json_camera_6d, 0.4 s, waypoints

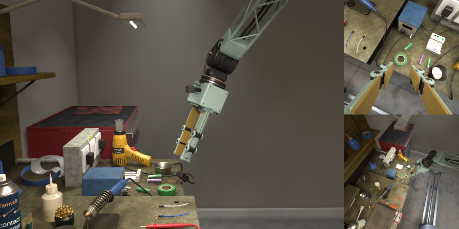R 40 126 1033, -39 92 4, -31 -17 93, 52. Camera 399, 0 -98 -18
{"arm": {"position": [0.040, 0.126, 1.033], "rotation": [-0.868, -0.346, -0.357, -0.314, -0.175, 0.933], "gripper": 0.052}}

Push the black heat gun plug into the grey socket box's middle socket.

{"arm": {"position": [0.057, 0.150, 1.110], "rotation": [-0.851, -0.253, -0.461, -0.429, -0.172, 0.887], "gripper": 0.052}}
